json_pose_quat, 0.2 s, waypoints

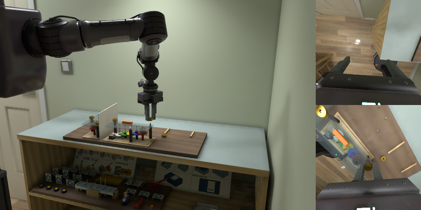R 456 -394 128, -1 0 -100, 83 -56 -1, 24. L 480 420 290, 0 0 -100, 0 -100 0, 110. Base. Camera -648 -799 497, 92 31 -25, 32 -95 0
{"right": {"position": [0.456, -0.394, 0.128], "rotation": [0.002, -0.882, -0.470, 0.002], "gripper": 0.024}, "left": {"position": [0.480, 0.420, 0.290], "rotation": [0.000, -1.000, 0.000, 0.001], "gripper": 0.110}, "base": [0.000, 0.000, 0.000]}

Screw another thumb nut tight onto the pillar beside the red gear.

{"right": {"position": [0.454, -0.394, 0.124], "rotation": [0.002, -0.869, -0.494, 0.003], "gripper": 0.000}}
